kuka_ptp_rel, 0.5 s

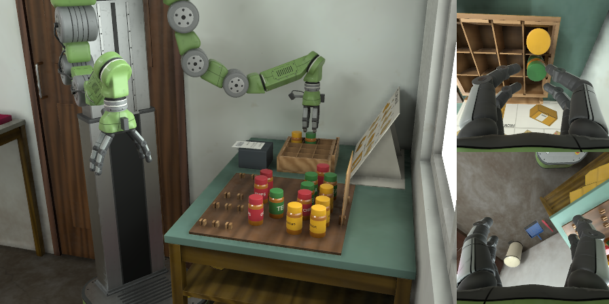R joints 9 -25 89 52 110 159 11, 462 -259 1022, 0 0 -100, 0 100 0, 126, tips 18 -74 147, 18 74 147, -18 74 147, -18 -74 147. L joints 59 12 36 60 127 139 15, 329 616 920, 0 0 -100, -60 80 0, 40, tips 19 28 147, 18 -28 146, -18 -28 147, -18 28 147. Torso joints 775. Base. Camera 1670 -800 1502, -75 57 -33, 60 80 -2

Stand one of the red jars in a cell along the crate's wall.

R: PTP_REL {A1 -0.09, A2 -0.08, A3 0.07, A4 0.03, A5 -0.06, A6 0.03, A7 0.04}
L: PTP_REL {A1 -11.97, A2 -11.63, A3 5.02, A4 11.48, A5 -8.28, A6 10.65, A7 18.21}
L: GRIP(39.8)
